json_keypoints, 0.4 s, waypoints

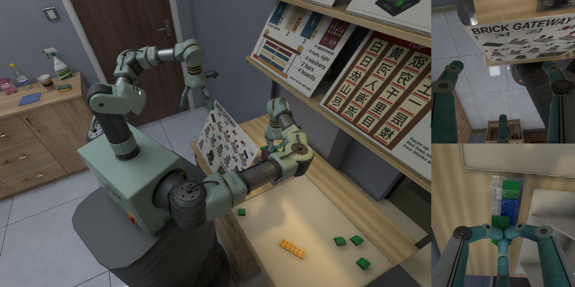R 595 -167 137, -1 -2 -100, -64 76 -1, 4, tips 0 -9 133, 10 6 133, -8 5 133. L 483 182 336, 0 0 -100, 0 -100 0, 142, tips 0 82 147, 71 -41 147, -71 -41 147. Base. Camera -127 -508 944, 51 51 -70, 65 -76 -8
{"right": {"points": [596.2, -165.1, 256.6, 602.8, -176.3, 136.7, 587.5, -158.2, 136.5], "thumb": [0.0, -8.8, 132.5], "index": [9.7, 5.7, 132.6], "middle": [-8.3, 4.8, 132.6]}, "left": {"points": [483.1, 181.5, 456.0, 482.9, 100.5, 336.0, 482.9, 262.6, 336.1], "thumb": [0.0, 82.0, 146.6], "index": [71.1, -41.1, 146.5], "middle": [-71.1, -41.1, 146.5]}, "base": [0.0, 0.0, 0.000]}

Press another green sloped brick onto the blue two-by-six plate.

{"right": {"points": [597.2, -163.2, 252.1, 602.2, -173.9, 132.2, 589.3, -158.6, 132.0], "thumb": [0.0, -4.1, 129.3], "index": [2.7, 0.8, 126.8], "middle": [-1.9, 1.6, 128.1]}, "left": {"points": [483.5, 182.1, 455.8, 483.1, 101.1, 335.8, 483.1, 263.2, 335.8]}}
